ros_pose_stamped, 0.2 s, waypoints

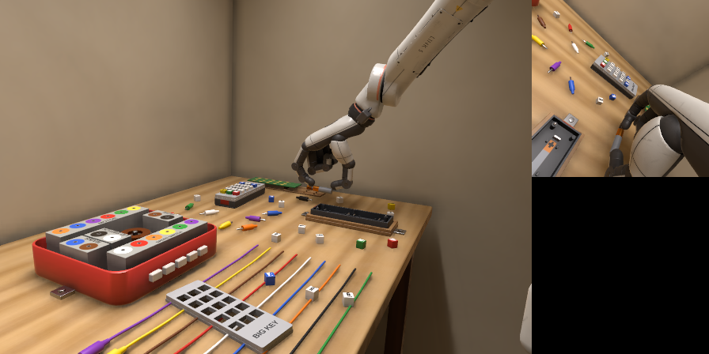R 806 72 46, 8 -8 -99, 75 66 1, 24, tips 24 35 155, 24 99 157, 9 63 90, -14 59 80, -31 59 73. Base. Camera -55 529 281, 92 -32 -21, -33 -94 3
pose: {position: {x: 0.8064, y: 0.0718, z: 0.0465}, orientation: {x: 0.410, y: 0.910, z: -0.019, w: 0.051}}
gripper: {position: 0.0242}
thumb: {thumb_x: 0.0238, thumb_y: 0.0353, thumb_z: 0.1553}
index: {index_x: 0.0241, index_y: 0.0988, index_z: 0.1565}
middle: {middle_x: 0.0090, middle_y: 0.0628, middle_z: 0.0898}
ring: {ring_x: -0.0138, ring_y: 0.0591, ring_z: 0.0802}
little: {little_x: -0.0308, little_y: 0.0588, little_z: 0.0730}
base: {forward: 0.0000, left: 0.0000, turn_left: 0.000}

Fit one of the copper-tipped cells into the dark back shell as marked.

pose: {position: {x: 0.7069, y: 0.0889, z: 0.0426}, orientation: {x: 0.409, y: 0.912, z: -0.020, w: 0.040}}
gripper: {position: 0.0099}
thumb: {thumb_x: 0.0248, thumb_y: 0.0460, thumb_z: 0.1509}
index: {index_x: 0.0257, index_y: 0.0879, index_z: 0.1526}
middle: {middle_x: 0.0090, middle_y: 0.0642, middle_z: 0.0887}
ring: {ring_x: -0.0147, ring_y: 0.0606, ring_z: 0.0790}
little: {little_x: -0.0302, little_y: 0.0586, little_z: 0.0731}
base: {forward: 0.0001, left: 0.0004, turn_left: 0.000}
